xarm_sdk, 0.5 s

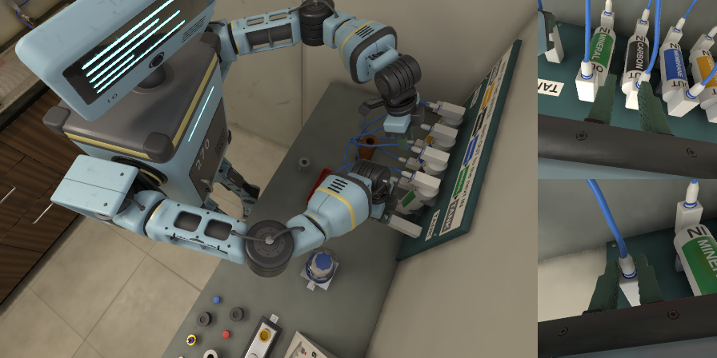R 623 -57 164, 41 -12 -91, 27 96 0, 20. L 627 113 313, 40 -11 -91, 28 96 1, 26. Base. Camera 433 -349 935, -21 40 -89, 96 25 -12
right.set_servo_cartesian([622.9, -57.1, 164.1, -179.8, 25.1, 164.5])
right.set_gripper_position(157)
left.set_servo_cartesian([627.5, 112.6, 312.7, 179.6, 24.5, 163.3])
left.set_gripper_position(203)
base.move(0.0, 0.0, 0.0)

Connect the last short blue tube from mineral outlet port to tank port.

right.set_servo_cartesian([612.7, -53.6, 179.9, -179.8, 25.0, 164.5])
right.set_gripper_position(197)
left.set_servo_cartesian([627.4, 112.8, 320.1, 179.6, 24.5, 163.3])
